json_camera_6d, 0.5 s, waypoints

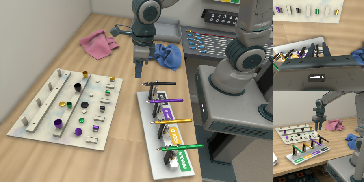R 5 -72 644, -10 71 69, 0 -70 72, 27. Base. Camera 1341, 9 -71 -70
{"arm": {"position": [0.005, -0.072, 0.644], "rotation": [-0.995, -0.066, -0.071, -0.005, -0.697, 0.717], "gripper": 0.027}, "base": [0.000, 0.000, 0.000]}

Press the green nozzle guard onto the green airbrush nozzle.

{"arm": {"position": [-0.114, -0.029, 0.692], "rotation": [-0.988, -0.156, 0.015, 0.119, -0.682, 0.722], "gripper": 0.027}, "base": [0.000, 0.000, 0.000]}
